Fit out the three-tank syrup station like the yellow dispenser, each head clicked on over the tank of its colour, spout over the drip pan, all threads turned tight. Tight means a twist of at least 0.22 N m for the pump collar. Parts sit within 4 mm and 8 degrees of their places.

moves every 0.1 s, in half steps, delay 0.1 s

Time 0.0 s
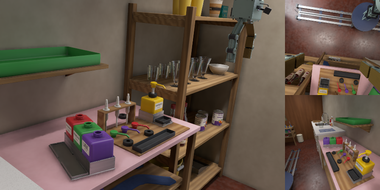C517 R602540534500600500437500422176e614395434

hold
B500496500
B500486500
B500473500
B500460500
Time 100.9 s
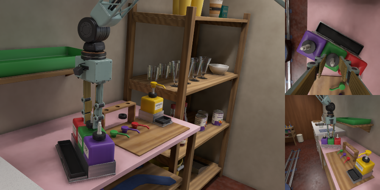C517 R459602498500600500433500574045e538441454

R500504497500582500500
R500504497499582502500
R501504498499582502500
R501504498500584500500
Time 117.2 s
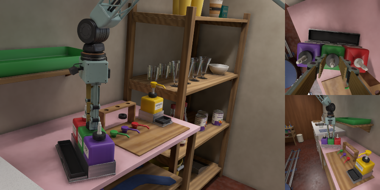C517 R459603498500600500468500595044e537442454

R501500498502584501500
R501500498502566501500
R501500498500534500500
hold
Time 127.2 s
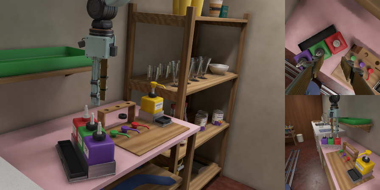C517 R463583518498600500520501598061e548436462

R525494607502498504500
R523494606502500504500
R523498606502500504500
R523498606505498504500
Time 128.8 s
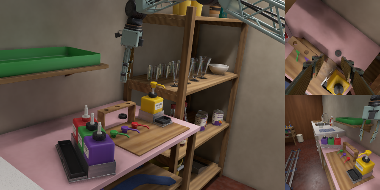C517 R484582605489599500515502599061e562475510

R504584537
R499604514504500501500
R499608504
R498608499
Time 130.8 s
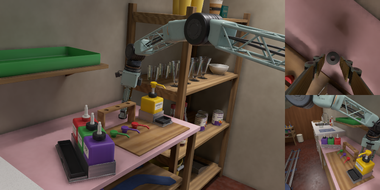C517 R484635612488599501515500599054e560512521

hold
hold
hold
R502500501500500500460
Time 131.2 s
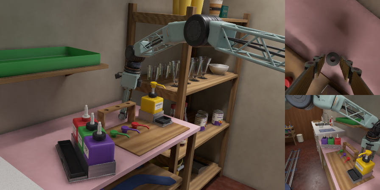C517 R484636612487599502515500599054e560513521

R502500501500500500460
R500500500500500500460
R500500500500500500460
R500500500500500500490
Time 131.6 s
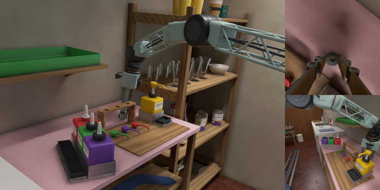C517 R484636613487599502515500599045e560513521

R500500500500500500490
R500482500500500500490
R500452500
R500418500
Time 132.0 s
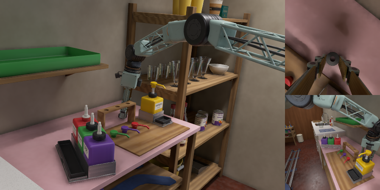C517 R484632613487599502515500599044e560509520

R500398500
R501394493
R504396483
R506412464
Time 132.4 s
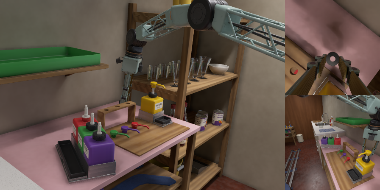C517 R484613612487599503515499599044e561498518

R510436439
R515454420
R518460407
R519460400
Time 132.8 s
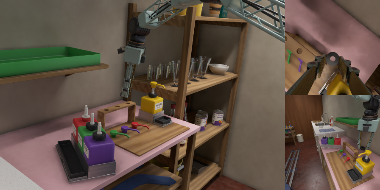C517 R487600598486599503515499599044e563473510

R519462400
R517468398
R517488396
R518512397
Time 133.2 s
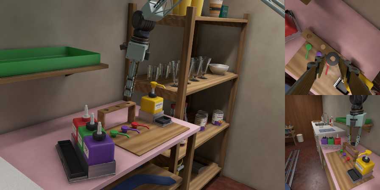C517 R491593576486599504515498599044e566450497

R516542406
R516560413
R517572418
R515572420
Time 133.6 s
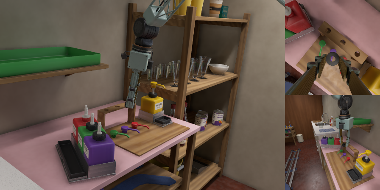C517 R495604554487599503515499599044e565441488

R514570419
R515570420
R514570422
R513566429
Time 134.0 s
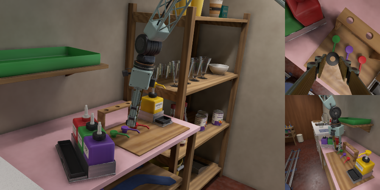C517 R498618539487599503515499599044e561441485

R511560448
R506552467
R502548484
R501540496
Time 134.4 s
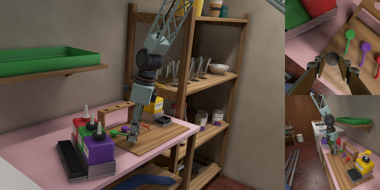C517 R499631529488599502515500599044e555447484

R500524500
hold
hold
hold
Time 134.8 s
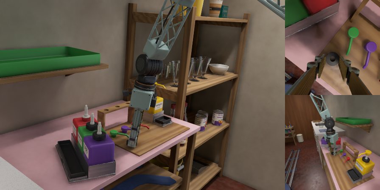C517 R499634529487599502515500599044e554449485

R500500500500500500510
R500500500500500500509
hold
hold
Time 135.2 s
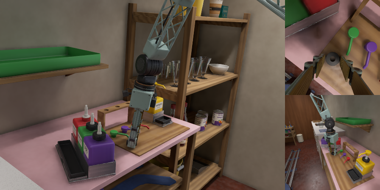C517 R499635529487599502515500599055e554449485

R502494501
R503476500
R506458499
R506452499
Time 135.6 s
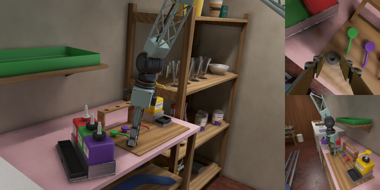C517 R500631529487599502515500599054e555448485

R506462499
R501478498
R501494498
hold
